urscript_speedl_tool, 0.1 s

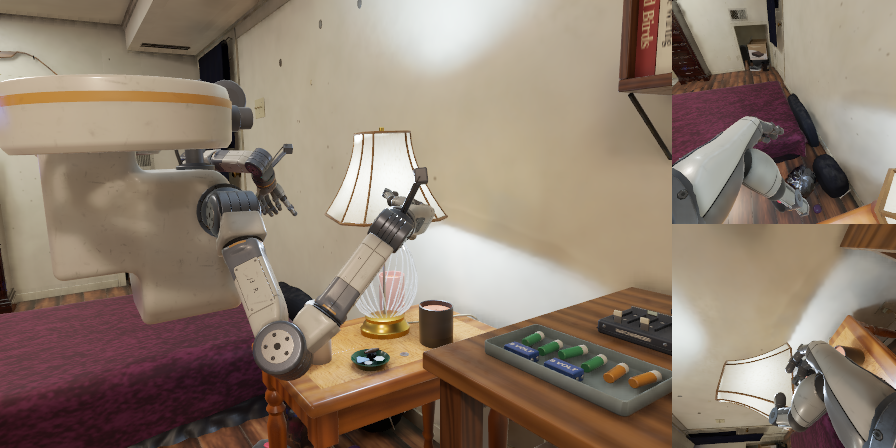R 137 99 977, -24 -31 92, 86 37 35, 19, tips 17 23 107, 17 70 107, 6 43 74, -10 40 66, -22 39 59. L -162 173 1408, 47 83 30, 52 1 -85, 96, tips 15 12 123, 21 -106 124, 4 -106 125, -13 -107 122, -28 -104 102. Camera 1086, -1 15 99, 100 3 0

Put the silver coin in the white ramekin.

speedl(in_tool([-0.013, 0.005, 0.005, 0.09, 0.23, 0.30]), a=5) # right
rq_move(206) # right
set_thumb([0.000, 0.000, 0.000]) # right
set_index([0.000, 0.000, 0.000]) # right
set_middle([0.000, 0.000, 0.000]) # right
set_ring([0.000, 0.000, 0.000]) # right
set_little([0.000, 0.000, 0.000]) # right
speedl(in_tool([0.000, 0.000, 0.000, 0.00, 0.00, 0.00]), a=5) # left
rq_move(0) # left
set_thumb([0.000, 0.000, 0.000]) # left
set_index([0.000, 0.000, 0.000]) # left
set_middle([0.000, 0.000, 0.000]) # left
set_ring([0.000, 0.000, 0.000]) # left
set_little([0.000, 0.000, 0.000]) # left
